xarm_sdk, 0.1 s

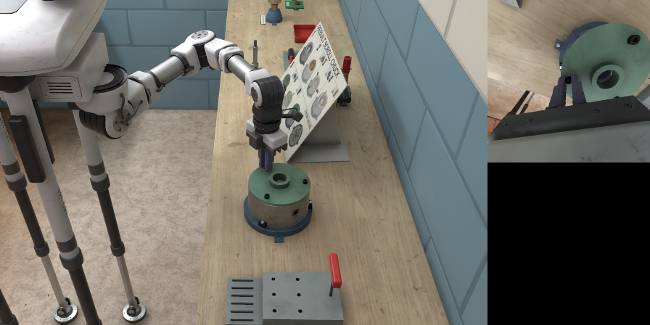R 643 -25 117, 1 1 -100, 62 -79 0, 12. Base. Camera 610 -1055 957, -2 78 -63, 100 2 0
arm.set_servo_cartesian([643.1, -24.8, 117.0, 180.0, -0.5, 38.2])
arm.set_gripper_position(94)
base.move(0.0, 0.0, 0.0)

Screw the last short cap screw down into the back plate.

arm.set_servo_cartesian([643.4, -23.8, 116.0, 180.2, 0.0, 8.2])
arm.set_gripper_position(0)
